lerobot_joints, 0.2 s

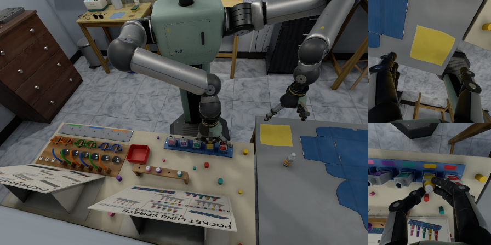R joints 108 -2 -113 87 -67 19 93, 501 61 855, -1 0 -100, 6 100 0, 16, tips 0 -17 145, 23 13 147, 0 16 147, -23 88 141. L joints 138 68 -141 121 -77 11 -130, 419 393 890, -1 0 -100, 4 -100 0, 126, tips 0 76 145, 23 -74 147, 0 -74 147, -23 -74 147. Torso joints 649. Base. Camera 916 24 1557, -60 -9 -79, 1 99 -12
{"right_j1.pos": 107.7, "right_j2.pos": -1.5, "right_j3.pos": -113.5, "right_j4.pos": 87.3, "right_j5.pos": -66.8, "right_j6.pos": 18.9, "right_j7.pos": 92.7, "right_grip.pos": 12, "right_thumb_x.pos": 0.0, "right_thumb_y.pos": -17.4, "right_thumb_z.pos": 145.2, "right_index_x.pos": 23.0, "right_index_y.pos": 12.9, "right_index_z.pos": 146.9, "right_middle_x.pos": 0.0, "right_middle_y.pos": 16.1, "right_middle_z.pos": 146.7, "right_ring_x.pos": -23.0, "right_ring_y.pos": 87.6, "right_ring_z.pos": 140.8, "left_j1.pos": 137.6, "left_j2.pos": 68.0, "left_j3.pos": -140.7, "left_j4.pos": 121.3, "left_j5.pos": -77.4, "left_j6.pos": 10.8, "left_j7.pos": -130.5, "left_grip.pos": 100, "left_thumb_x.pos": 0.0, "left_thumb_y.pos": 75.7, "left_thumb_z.pos": 144.9, "left_index_x.pos": 23.0, "left_index_y.pos": -74.0, "left_index_z.pos": 146.6, "left_middle_x.pos": 0.0, "left_middle_y.pos": -74.0, "left_middle_z.pos": 146.5, "left_ring_x.pos": -23.0, "left_ring_y.pos": -74.0, "left_ring_z.pos": 146.5, "t1.pos": 649.0, "forward.pos": 0.0, "left.pos": 0.0, "turn_left.pos": 0.0}

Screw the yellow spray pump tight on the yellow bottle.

{"right_j1.pos": 111.1, "right_j2.pos": -3.5, "right_j3.pos": -117.8, "right_j4.pos": 88.3, "right_j5.pos": -61.3, "right_j6.pos": 21.7, "right_j7.pos": 66.1, "right_grip.pos": 15, "right_thumb_x.pos": 0.0, "right_thumb_y.pos": -20.1, "right_thumb_z.pos": 144.7, "right_index_x.pos": 23.0, "right_index_y.pos": 15.8, "right_index_z.pos": 146.4, "right_middle_x.pos": 0.0, "right_middle_y.pos": 19.1, "right_middle_z.pos": 146.2, "right_ring_x.pos": -23.0, "right_ring_y.pos": 87.4, "right_ring_z.pos": 141.0, "left_j1.pos": 137.5, "left_j2.pos": 68.0, "left_j3.pos": -140.7, "left_j4.pos": 121.3, "left_j5.pos": -77.4, "left_j6.pos": 10.8, "left_j7.pos": -130.5, "left_grip.pos": 100, "left_thumb_x.pos": 0.0, "left_thumb_y.pos": 75.7, "left_thumb_z.pos": 144.9, "left_index_x.pos": 23.0, "left_index_y.pos": -74.0, "left_index_z.pos": 146.6, "left_middle_x.pos": 0.0, "left_middle_y.pos": -74.0, "left_middle_z.pos": 146.6, "left_ring_x.pos": -23.0, "left_ring_y.pos": -74.0, "left_ring_z.pos": 146.6, "t1.pos": 649.1, "forward.pos": -0.1, "left.pos": 0.0, "turn_left.pos": 0.0}
